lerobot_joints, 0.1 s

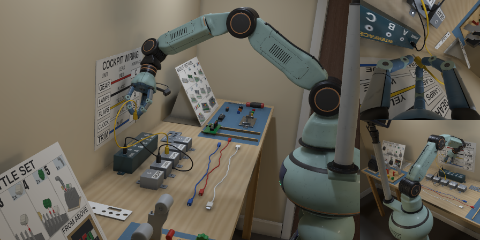R joints 4 46 69 41 69 -115, 625 114 196, 1 61 -79, -5 79 61, 18, tips 0 -24 147, 13 5 145, -12 5 145. Torso joints 319. Base. Camera 95 1558 636, 24 -93 -29, -96 -27 7
{"j1.pos": 3.7, "j2.pos": 45.7, "j3.pos": 69.1, "j4.pos": 41.4, "j5.pos": 69.2, "j6.pos": -114.7, "grip.pos": 12, "thumb_x.pos": 0.0, "thumb_y.pos": -24.4, "thumb_z.pos": 146.5, "index_x.pos": 12.5, "index_y.pos": 5.1, "index_z.pos": 145.0, "middle_x.pos": -11.7, "middle_y.pos": 4.8, "middle_z.pos": 144.9, "t1.pos": 318.5, "forward.pos": 0.0, "left.pos": 0.0, "turn_left.pos": 0.0}

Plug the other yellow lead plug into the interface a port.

{"j1.pos": 5.0, "j2.pos": 51.6, "j3.pos": 64.5, "j4.pos": 48.4, "j5.pos": 73.1, "j6.pos": -117.3, "grip.pos": 2, "thumb_x.pos": 0.0, "thumb_y.pos": -24.5, "thumb_z.pos": 146.5, "index_x.pos": 3.1, "index_y.pos": 4.7, "index_z.pos": 141.1, "middle_x.pos": -2.1, "middle_y.pos": 4.1, "middle_z.pos": 140.9, "t1.pos": 318.5, "forward.pos": -0.1, "left.pos": 0.0, "turn_left.pos": 0.0}
